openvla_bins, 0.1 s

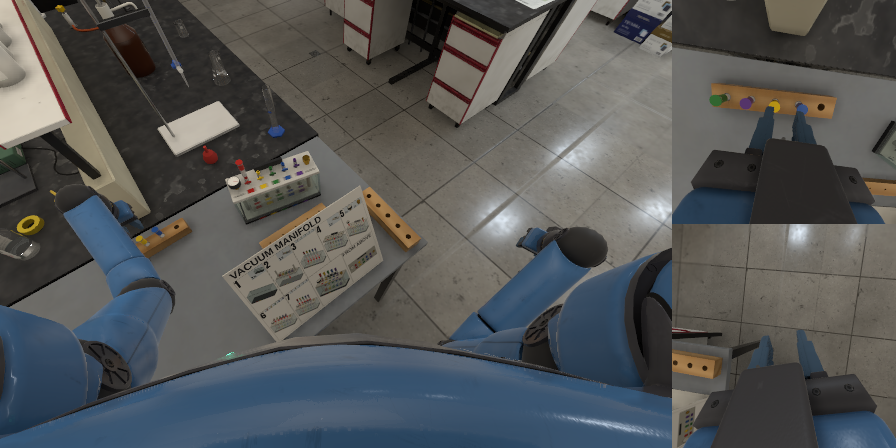R 507 60 721, 28 8 96, 81 51 -28, 36. L -621 11 843, -15 29 95, 81 -51 28, 29. Base. Camera 885, 0 -48 -88

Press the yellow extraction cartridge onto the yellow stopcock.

128 128 128 128 128 128 98 126 133 135 128 128 128 79 128 128 128
